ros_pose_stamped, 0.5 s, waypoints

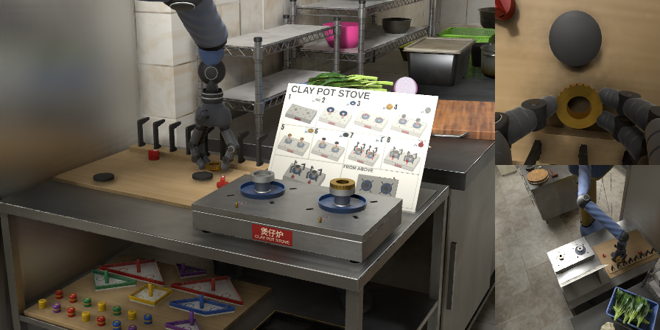R 763 -729 819, -1 0 -100, 45 89 0, 46, tips 0 -35 176, 15 34 178, -15 34 178. Base. Camera -1323 -910 1450, 96 4 -29, 4 -100 -2
pose: {position: {x: 0.7630, y: -0.7285, z: 0.8191}, orientation: {x: -0.234, y: -0.972, z: 0.001, w: 0.003}}
gripper: {position: 0.0461}
thumb: {thumb_x: 0.0000, thumb_y: -0.0346, thumb_z: 0.1762}
index: {index_x: 0.0152, index_y: 0.0344, index_z: 0.1780}
middle: {middle_x: -0.0152, middle_y: 0.0337, middle_z: 0.1775}
base: {forward: 0.0000, left: 0.0000, turn_left: 0.000}

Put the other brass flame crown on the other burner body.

pose: {position: {x: 0.6542, y: -0.7726, z: 0.8706}, orientation: {x: -0.236, y: -0.972, z: -0.001, w: 0.003}}
gripper: {position: 0.0314}
thumb: {thumb_x: 0.0000, thumb_y: -0.0174, thumb_z: 0.1716}
index: {index_x: 0.0152, index_y: 0.0194, index_z: 0.1749}
middle: {middle_x: -0.0152, middle_y: 0.0197, middle_z: 0.1745}
